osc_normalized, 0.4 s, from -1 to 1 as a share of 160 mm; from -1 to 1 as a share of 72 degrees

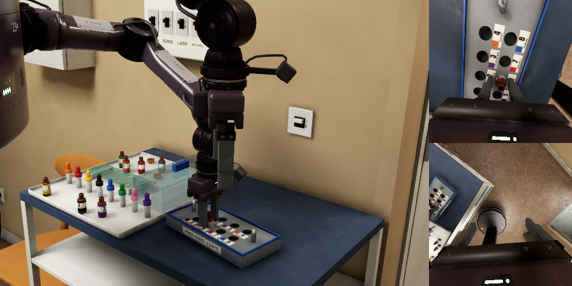R 505 -200 355, 0 0 -100, 0 -100 0, 110. L 507 223 50, 0 0 -100, -68 -73 0, 33. Base. Camera 452 -897 620, 6 95 -31, 100 -5 2

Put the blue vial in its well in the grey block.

[0.000, 0.000, 0.000, 0.000, 0.000, 0.000, -1.00, 0.002, 0.003, 0.063, 0.000, 0.000, 0.000, 0.39, 0.000, 0.000, 0.000]
